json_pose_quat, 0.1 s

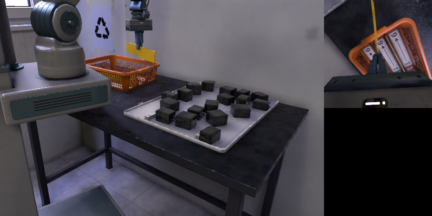R 457 186 181, 1 -1 -100, -100 9 -1, 2. Base. Camera -158 -853 379, 54 75 -38, 82 -58 3
{"arm": {"position": [0.457, 0.186, 0.181], "rotation": [0.001, -0.674, 0.739, -0.005], "gripper": 0.002}, "base": [0.000, 0.000, 0.000]}

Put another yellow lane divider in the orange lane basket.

{"arm": {"position": [0.450, 0.255, 0.178], "rotation": [0.003, -0.757, 0.654, -0.001], "gripper": 0.000}}
